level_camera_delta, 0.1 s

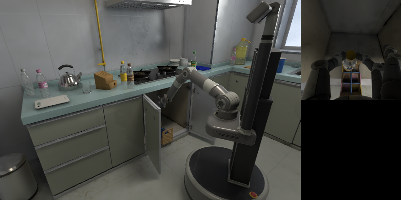R 45 813 1711, -40 64 65, 84 -3 55, 23, tips 0 -24 175, 30 99 175, 0 22 177, -30 108 171. Base. Camera 1290, -1 39 92, 100 3 0

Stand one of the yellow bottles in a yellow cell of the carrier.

R495508496500500500485t500523490i500500500m500463482r500500500 B500500500
